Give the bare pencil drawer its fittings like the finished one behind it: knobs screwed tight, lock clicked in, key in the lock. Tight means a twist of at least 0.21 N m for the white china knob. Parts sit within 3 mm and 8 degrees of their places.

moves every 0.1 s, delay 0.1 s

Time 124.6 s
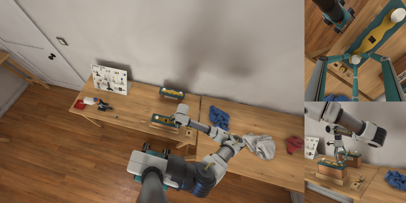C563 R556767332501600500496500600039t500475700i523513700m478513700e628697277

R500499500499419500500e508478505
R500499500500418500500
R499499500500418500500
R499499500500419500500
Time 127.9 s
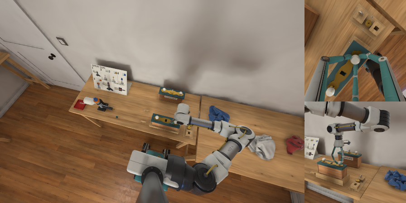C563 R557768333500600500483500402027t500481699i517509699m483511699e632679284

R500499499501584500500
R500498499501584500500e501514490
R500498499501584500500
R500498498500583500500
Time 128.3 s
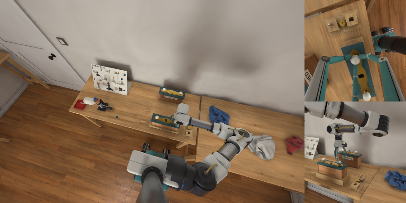C563 R557768333500600500407500462027t500481699i517510699m482511699e631684281

R499499498500583500500
R499499498500583500500
R499499498500584499500
R499499498500584499500e497517492
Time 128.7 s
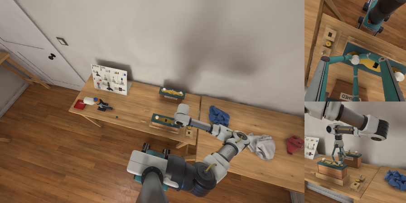C563 R557768332500600500413500549027t500482698i517510699m483512699e631690279

R499499499500584500500
R499498499500583500500
R499498499500583500500t500521492m528478486
R499498499500583500500
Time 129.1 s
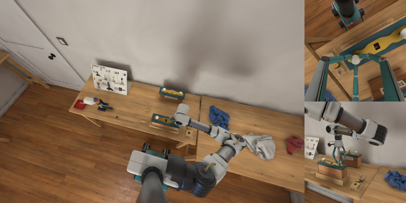C563 R557767332500600500473500596027t500482698i517510700m483512699e629695277

R499499499500584500500i468486486e493519491
R498498499500582500500
R498498499500570499500i466489486m525477487
R498498500500555499500i464492486m522475488
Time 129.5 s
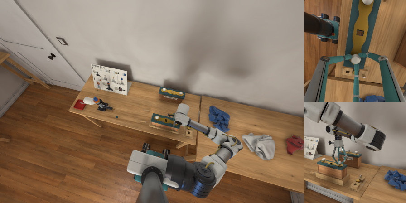C563 R557768332500600500558500582027t500481698i520506699m486513699e627702274

R498498501500544499500i461495486m520474488
R498498501501538500500i460497486m519472488
R498498501501530500500
R499499499500492500500i458499486m517470488
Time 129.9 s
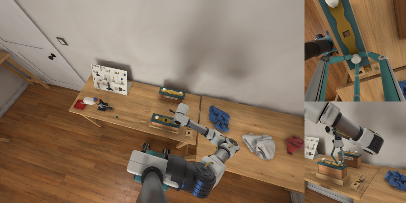C563 R557767332500600500593500536027t500482698i522504699m489515698e624707273

Rt501521493i457501486m516468488
Rt501521493i456502485m515467487
hold
hold
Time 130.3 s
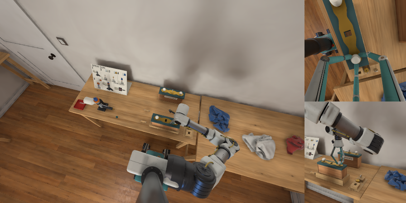C563 R556768332500600500589500546027t500481698i520506699m486513699e624707273

Rt501513496i477494493m512481493
R499498499t500502499i496500499m503497499
R499497499t500499500i501500500m500501500
R498496500t500499500i501502500m499501500
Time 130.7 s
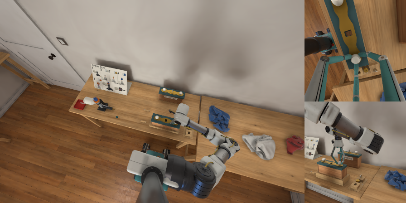C563 R557768332500600500588500548028t500480698i521505700m486513699e624706273

R498494500t500499500i501502500m498500500
R498491500t500498500i501502500m498500500
R499483499t500492500i504505500m491503500
R503477498500497500500t500492501i503506500m492502500
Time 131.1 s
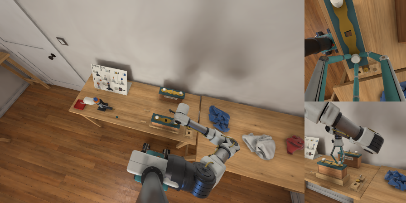C563 R557766332500600500588500547034t500478699i524508700m483514699e624706273

R517479497500483500500t500495501m493500500
R532487497500466500500
R542499496500453500500i499502500
R544509495500445500500e529471471
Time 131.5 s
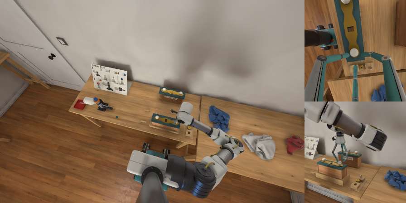C563 R563760332500600500577500564046t500471700i526513700m475515699e628702272

R542515495500442500500
R539519496500441500500
R536521497500441500500
R533522497500440500500
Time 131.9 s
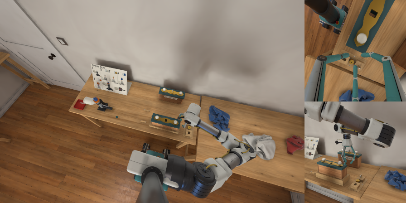C563 R576765331500600500526500597046t500471700i525515700m475515699e636693264

R531524497500440500500
R530526497500440499500
R529529497500440499500
R528533496500440500500e506491488
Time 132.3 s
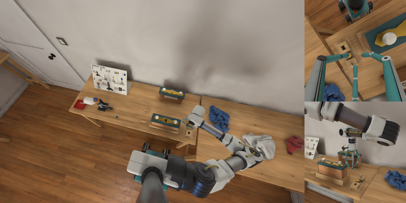C563 R586773330500600500463500593046t500471700i525515700m475515699e639690258

R527538496500441500500
R525542497500443500500
R519543497501455500500
R514540498501469500500
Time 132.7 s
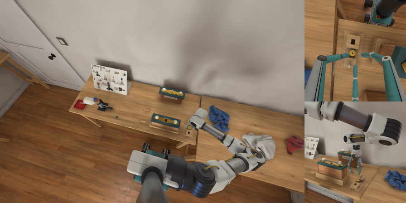C563 R594785329500600499415500553046t500471700i525515700m475515699e640688255

R508532498501483500500
R503523499
R501514499
R499508499500499499500
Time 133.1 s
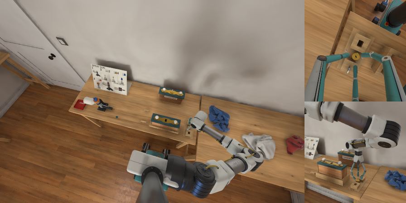C563 R597796329500600500406500535046t500471700i525515700m475515699e639691254

hold
hold
hold
hold
hold
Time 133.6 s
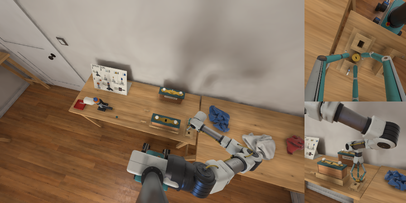C563 R597797329500600500406501535046t500471700i525515700m475515699e639692254

R498502500t500501500i499499500
R497506500501500501500t500507498i491495497m508495498
R497510499t500502500i498498500m501499500
R497512499t500504499i495497499m504497499
R498510499t500511497i487492496m513493496
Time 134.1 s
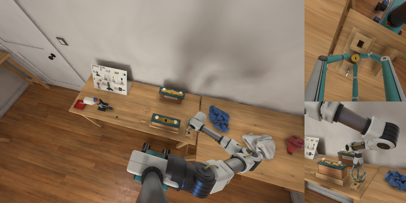C563 R597799329500600500406500535035t500475699i520512698m479512698e639693254

R498508499t500502500i497498500m503498500
Rt500496502i505503502m496502502
R499503499t500493503i507505503m493504503
Rt500496501i506504501m494504502
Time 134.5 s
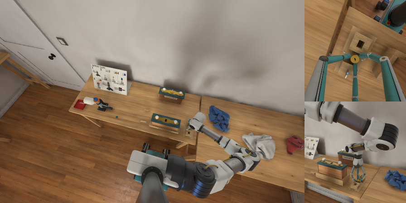C563 R597802329500600501406499535033t500476699i519511699m480511699e638694255

Rt500499500m498501500
Rt500501499i506503501
Ri506503502
Rt500503500i502500502m501499501
Rt500504500i498498501m503498500
Rt500504500m503498500
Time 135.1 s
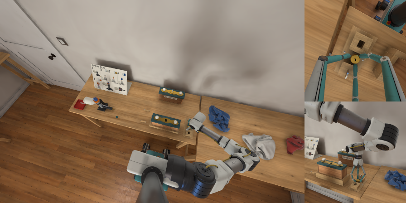C563 R597802329499600501406499535035t500475699i519512699m479512699e638694255

Rt500505500i497497500m504497500
Rt500505499i495496499m506497499
Rt500516494i480488492m521488492
Rt500527489i467480484m534481484
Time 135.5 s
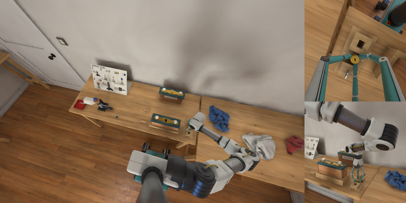C563 R597802329499600500406499535029t500479700i517510699m482511700e638694255

Rt500522492i471483487m529483487
Rt500519493i473483488m527484488
Rt500519494
hold
hold
